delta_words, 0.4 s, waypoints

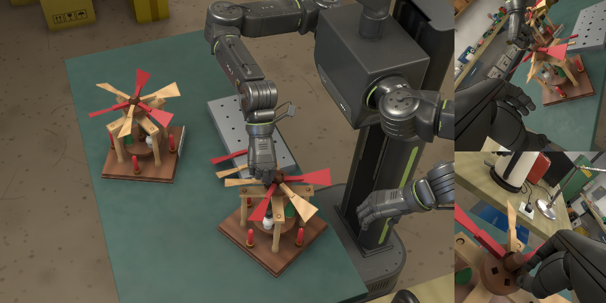R 81 1014 794, 2 100 -3, 8 -3 -100, 1, tips 14 28 104, 14 46 106, 5 38 52, -9 36 47, -19 35 42. L 307 970 650, 0 100 0, 96 0 -28, 36, tips 12 -15 104, 18 -63 105, 3 -64 105, -10 -64 102, -23 -66 92. Base. Camera 1233, -1 75 66, 100 1 0

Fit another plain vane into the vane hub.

R right 3 down 3 near 8 ccw 20 close 1t502516495i503485494m500500500r500500500l500500500 L right 0 open 1t500500500i500500500m500500500r500499500 B500500500
